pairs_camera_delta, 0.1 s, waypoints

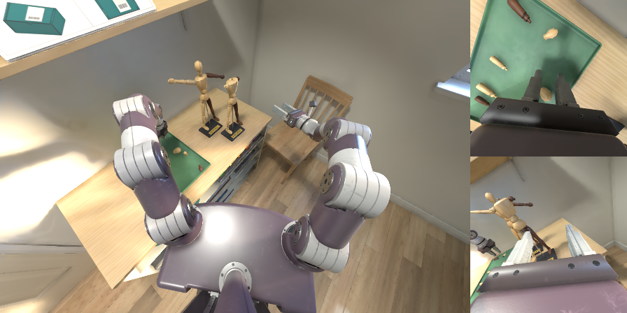R 221 -244 778, -63 -64 44, 75 -36 55, 66. L -413 -95 870, -25 45 85, 33 -79 52, 30. Base. Camera 801, 0 -52 -86

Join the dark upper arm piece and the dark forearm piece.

R: position x=+0 y=+1 z=+0 rotation rx=+0.1 ry=+0.1 rz=-0.2 | L: position x=-102 y=+37 z=-9 rotation rx=+5.8 ry=-7.9 rz=-37.2 | base forward=+0 left=+0 turn_left=+0.0
